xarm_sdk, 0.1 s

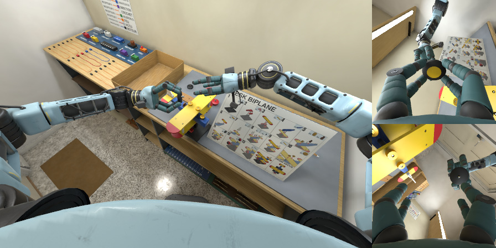R 519 -26 335, 12 90 -41, -65 39 66, 100, tips 18 -58 131, 19 58 131, -19 58 131, -19 -58 131. L 466 63 339, 7 -100 6, -49 -9 -87, 27, tips 19 22 130, 19 -21 131, -19 -22 131, -19 22 130. Base. Head 5 57. Camera 123 6 692, 54 4 -84, 8 -100 0
right.set_servo_cartesian([518.7, -26.1, 335.4, 122.2, 38.9, -165.9])
right.set_gripper_position(760)
right.move_thumb(18.4, -57.9, 130.7)
right.move_index(18.6, 58.2, 130.7)
right.move_middle(-18.6, 57.7, 130.8)
right.move_ring(-18.6, -57.6, 130.9)
left.set_servo_cartesian([465.8, 63.0, 339.3, -85.7, -29.6, -178.2])
left.set_gripper_position(203)
left.move_thumb(19.0, 21.6, 129.7)
left.move_index(18.6, -21.4, 130.5)
left.move_middle(-18.6, -21.9, 130.5)
left.move_ring(-18.6, 22.3, 130.3)
base.move(0.0, 0.0, 0.0)
head.move(4.6, 57.2)

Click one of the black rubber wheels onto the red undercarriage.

right.set_servo_cartesian([523.7, -22.1, 322.4, 141.5, 44.9, -145.9])
right.set_gripper_position(763)
right.move_thumb(18.4, -58.0, 130.8)
right.move_index(18.6, 58.5, 130.7)
right.move_middle(-18.6, 58.0, 130.8)
right.move_ring(-18.6, -57.7, 130.9)
left.set_servo_cartesian([432.4, 81.8, 338.9, -90.7, -39.1, -170.9])
left.set_gripper_position(89)
left.move_thumb(18.2, 4.5, 123.6)
left.move_index(18.6, 7.3, 116.8)
left.move_middle(-18.6, 6.7, 116.8)
left.move_ring(-18.6, -6.6, 117.1)
